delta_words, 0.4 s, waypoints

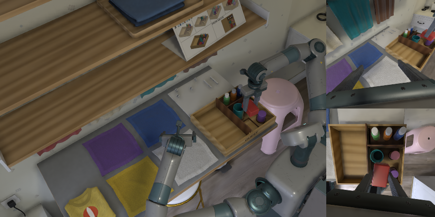R 336 1441 1147, -1 100 0, 90 1 44, 54. L -40 1359 937, 4 70 72, 100 0 -6, 128. Base. Camera 1588, -7 78 63, 100 8 0

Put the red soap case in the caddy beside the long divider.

R right 8 down 25 near 23 tipnear 1 ccw 7 tipright 1 close 3 L right 0 tipaway 0 B500500500
